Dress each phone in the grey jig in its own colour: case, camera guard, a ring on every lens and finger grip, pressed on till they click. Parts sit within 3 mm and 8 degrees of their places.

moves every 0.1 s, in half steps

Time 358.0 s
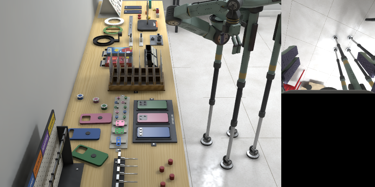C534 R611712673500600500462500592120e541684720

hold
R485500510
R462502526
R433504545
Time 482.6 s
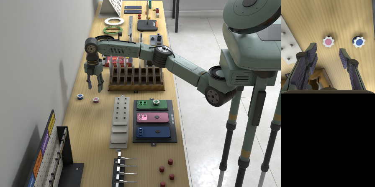C534 R432757651500600500406500535050e521711651

R496550497
R496564497
R497562499
R500552500
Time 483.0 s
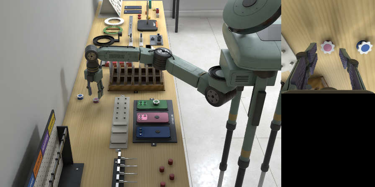C534 R431768650500600500406500535050e521716652

R500542500
R500526500
R500514500
R500504500
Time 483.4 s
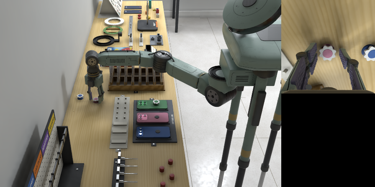C534 R431775650500600500406500535050e522720653

hold
hold
R500500500500500500480
hold
hold
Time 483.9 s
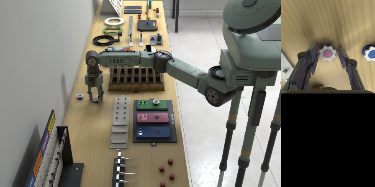C534 R432775650500600500406500535046e522720653

hold
hold
hold
hold
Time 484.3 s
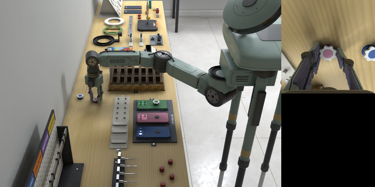C534 R432775650500600500406500535036e522720653

R500500500500500500490
hold
hold
R500486500
R500460500
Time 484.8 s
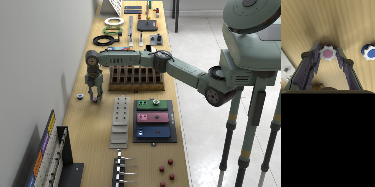C534 R432773650500600500406500535036e522720653

R514448493e513466507
R543458478
R573474463
R596482451
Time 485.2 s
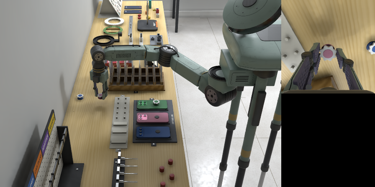C534 R442765645499600501406499535036e529714659

R608486443e578492557
R611486441e573488546
R611488441e569490539
R611492441e566494534
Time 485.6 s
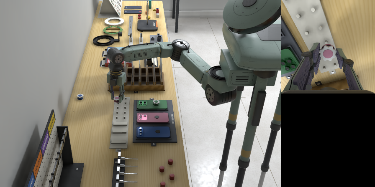C534 R465762632499600501406498535036e545712669

R611496441e561494527
R613500440e559496524
R613502440e556500521
R615504439e551500517
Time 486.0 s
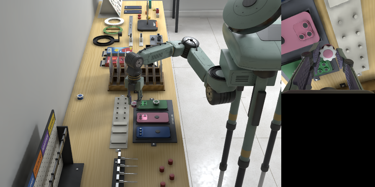C534 R488762620499600501406498535036e558711674

R611508441e547498514
R610510442e541500510
R597508448e533500508
R578506458e526500507
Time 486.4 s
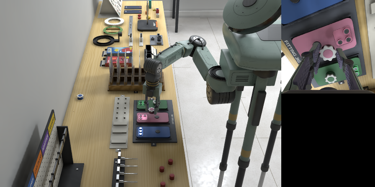C534 R509764609499600501406499535036e567711677

R547504474
R520502487
R505502497
hold
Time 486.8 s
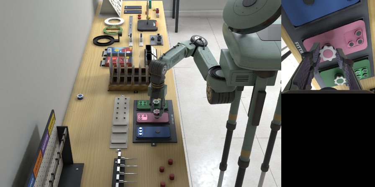C534 R514764606500600500406500535036e569711677

hold
R500514500
R500528500
R501526502
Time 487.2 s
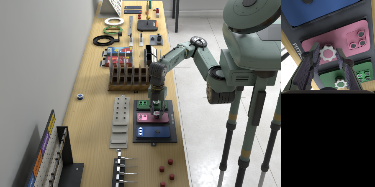C534 R514768607500600500406500535036e569712678

R501516502
R500514500
R500516500
R500524500
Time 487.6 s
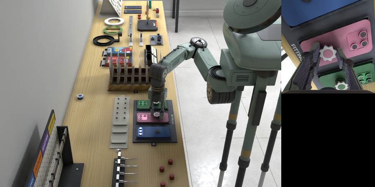C534 R514769607499600500406499535036e569714678

R500530500
hold
hold
R500516500499500498514
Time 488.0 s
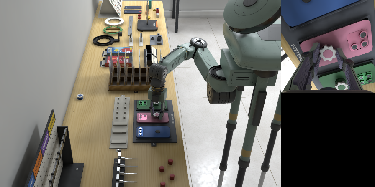C534 R514770607499600500406499535036e569714678

R500506500
R500502500
R500490500
R500472500e504478498
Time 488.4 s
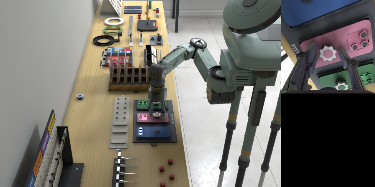C534 R514769607500600500406500535050e569714678

R494458501500502500500
R462454506500512500500
R426464513500526500500
R396472517498538501500e445474481
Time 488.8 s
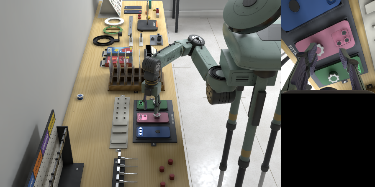C534 R504761609500600500411500546050e565709676

R379476519499544503500e438472475
R373478520499546503500e431476470
R370484521499548503500e430484468
R370488521497548504500e431488466
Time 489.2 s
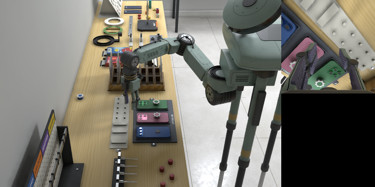C534 R478756613499600498431501573050e551704670

R371492521498548505500e428492460
R370494521500548504500e425496455
R372500522500548504500e425500450
R370504523500548504500e424506444
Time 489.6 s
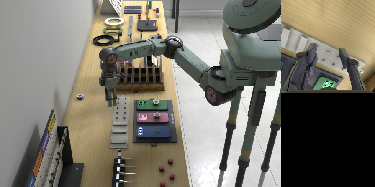C534 R451756618497600498460501592050e535703661

R370504523501546506500e420508435
R376506521503544505500e420510426
R379508519503544505500e423514418
R403508516501538506500e436514427
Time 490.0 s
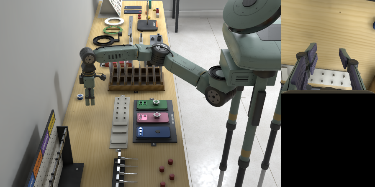C534 R428756621496600499487500599050e518706645

R424506514501528506500e453512439
R462504508502514504500
R486502503
hold
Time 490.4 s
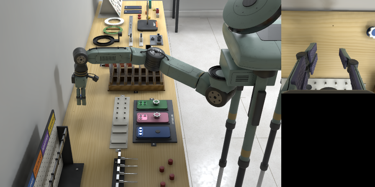C534 R418757623494600500500500600050e511708636

hold
hold
B501496500
B503489500
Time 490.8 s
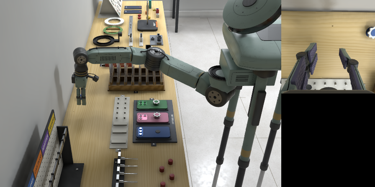C534 R418757624493600501500499600050e511708637

B505480500
B507472499
B509466499
B510463499
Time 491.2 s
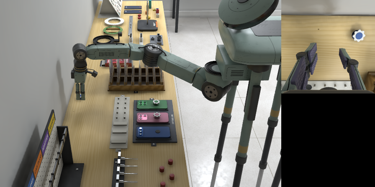C534 R415757637493600501500499600050e508708648

B510461500
B510462499
B509464499
B508468499
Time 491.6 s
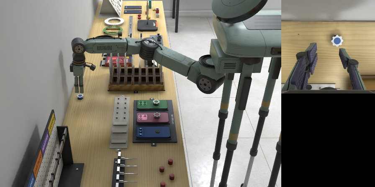C534 R412757652493600501500500600050e504708664

B507474500
B505481500
B502490500
hold
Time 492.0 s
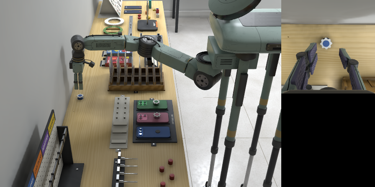C534 R410757660493600500500500600050e502708673

R501498497
hold
hold
hold
hold
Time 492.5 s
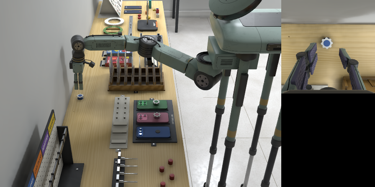C534 R410757660493600501500499600050e503708673

R498524496
R495550496
R495562496
R496558497
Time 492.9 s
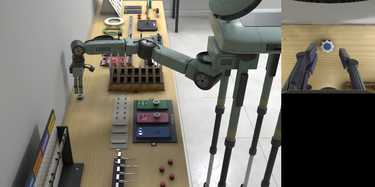C534 R409764659493600501500499600050e502712673

R499550498
R499542498
R500526500e502506504
R500514500
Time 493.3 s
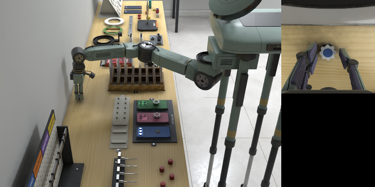C534 R409774659493600501500499600050e502716674

R500504500
hold
hold
hold
R500500500500500500480
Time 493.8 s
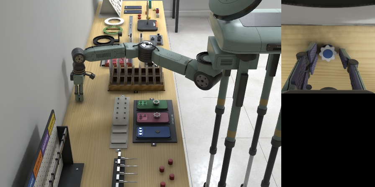C534 R409775659493600501500499600050e502716674

hold
hold
hold
hold
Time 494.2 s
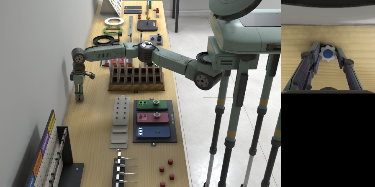C534 R409775659493600501500499600037e502716674

hold
hold
R500500500500500500490
R500486500
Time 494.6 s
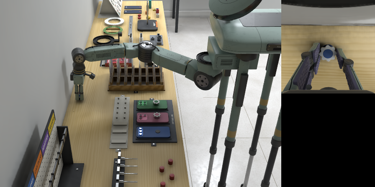C534 R409775659493600501500499600036e502716674

R500460500
R516446487
R544456467
R573474445e544468552
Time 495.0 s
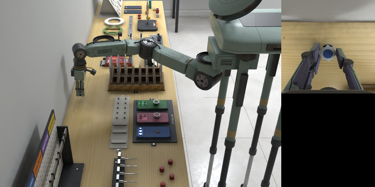C534 R413766656493600501500499600036e504712677

R596486429e551470557
R608490421e550472549
R612490416e542478539
R612490416e535480529
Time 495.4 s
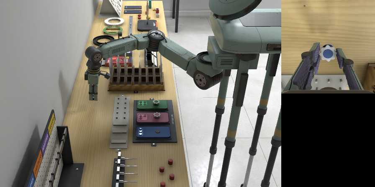C534 R434764640492600501500499600036e515706687

R613490413e528478519
R613492413e522478511
R611494414e516476505
R609496415e509478500
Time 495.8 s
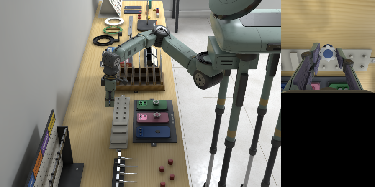C534 R457762622492600501500499600036e520700690

R613500413e501480493
R610502417e493482486
R613504413e475510481
R611504414e463516472
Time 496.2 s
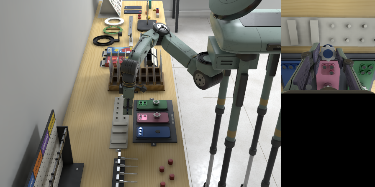C534 R477762607492600501500499600036e518698687

R612506412e458500456
R611506414e458482443
R608506416e448496432
R595506427e444514430
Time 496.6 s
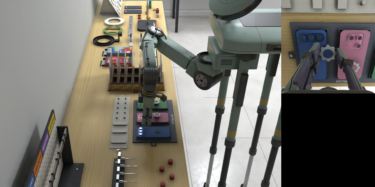C534 R503763587492600501500499600036e509697676

R576506441e454512436
R550504461
R522502482
R504500495497500499500
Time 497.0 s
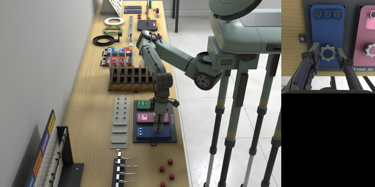C534 R514764578493600501500499600036e502697666

hold
hold
hold
R500514500
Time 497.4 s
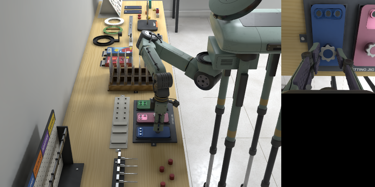C534 R514764578493600500500500600036e502698667

R500528500
R500528500
R500518500
R500514500
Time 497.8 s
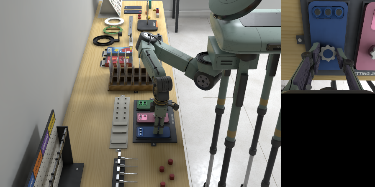C534 R514769578493600500500500600036e501700666

R500516500
R500522500
R500528500
R500528500
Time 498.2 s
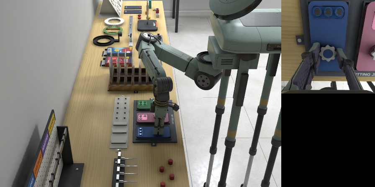C534 R514770578493600500500500600036e501700666

hold
hold
R500514500499500498534
R500504500
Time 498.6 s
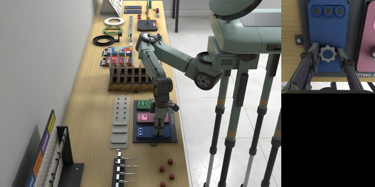C534 R514771578493600500500500600041e501701666

R498494501500500500500
R500488500
R500470500e507480501
R496446502e513472509
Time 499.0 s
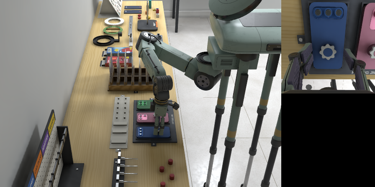C534 R514766578493600500500500600070e501699666

R488424515499500498500e523476524
R478412531500500496500e530484541
R465402547501500493500e537488551
R461400556501500493500
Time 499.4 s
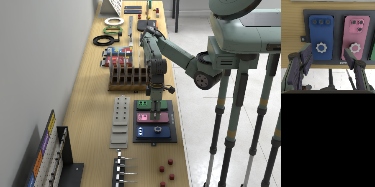C534 R510750584495600500500500600070e507695674

R465414551501500493500
R473436539501500493500
R484466522
hold
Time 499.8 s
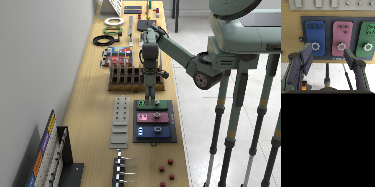C534 R504736592500600500500500600070e512695680

hold
hold
hold
hold
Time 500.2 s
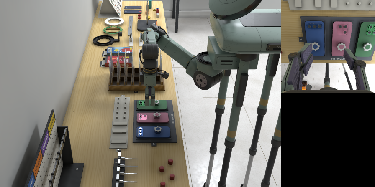C534 R504736592500600500500500600070e512695680

hold
hold
hold
hold
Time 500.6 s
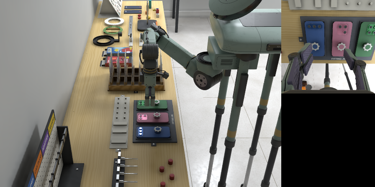C534 R504736592500600500500500600070e512695680

done
